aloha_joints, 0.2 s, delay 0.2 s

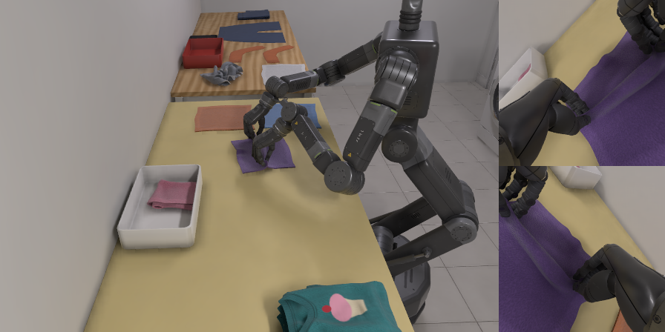R joints 54 16 -67 83 42 -58 17, 518 35 29, 1 1 -100, 72 69 1, 0, tips 15 36 125, 22 51 126, 2 49 125, -13 47 122, -28 49 110. L joints 18 29 -35 119 3 -92 55, 432 188 30, 1 0 -100, -96 -27 -1, 1, tips 15 -37 125, 21 -53 126, 5 -54 126, -13 -47 122, -28 -48 109. Torso joints 302. Base. Camera 32 1433 823, 29 -80 -53, -94 -33 -3
[0.320, 0.505, -0.606, 2.072, 0.056, -1.600, 0.957, 0.01, 0.015, -0.037, 0.125, 0.021, -0.053, 0.126, 0.005, -0.054, 0.126, -0.013, -0.047, 0.122, -0.028, -0.048, 0.109, 0.938, 0.284, -1.164, 1.454, 0.740, -1.019, 0.288, 0.00, 0.015, 0.036, 0.125, 0.022, 0.051, 0.126, 0.002, 0.049, 0.125, -0.013, 0.047, 0.122, -0.028, 0.049, 0.110, 0.302, 0.000, 0.000, 0.000]

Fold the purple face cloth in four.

[0.382, 0.500, -0.588, 2.136, 0.076, -1.702, 0.920, 0.00, 0.020, -0.076, 0.104, 0.019, -0.030, 0.115, 0.005, -0.043, 0.120, -0.013, -0.047, 0.121, -0.028, -0.049, 0.109, 0.981, 0.303, -1.132, 1.531, 0.747, -1.088, 0.317, 0.00, 0.021, 0.075, 0.104, 0.018, 0.027, 0.114, 0.005, 0.040, 0.119, -0.013, 0.048, 0.122, -0.027, 0.049, 0.109, 0.302, 0.000, 0.000, 0.000]
